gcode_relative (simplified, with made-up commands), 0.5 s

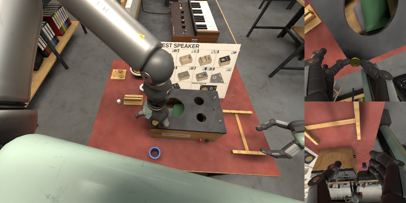R 363 -371 963, -6 57 -82, -99 -11 0, 70, tips 0 -45 145, 23 44 147, 0 43 147, -23 43 147. L 338 53 962, 0 1 -100, -38 -93 -1, 20, tips 0 20 144, 23 -78 145, 0 -18 146, -23 -79 145. Base. Camera 122 13 1474, 52 12 -85, 23 -97 0

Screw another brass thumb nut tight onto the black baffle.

T1 G91 G1 X0.0 Y0.0 Z0.0 A0.0 B0.0 C0.0 S70.9
T2 G91 G1 X-0.3 Y0.3 Z0.8 A-0.3 B0.4 C-36.9 S4.9
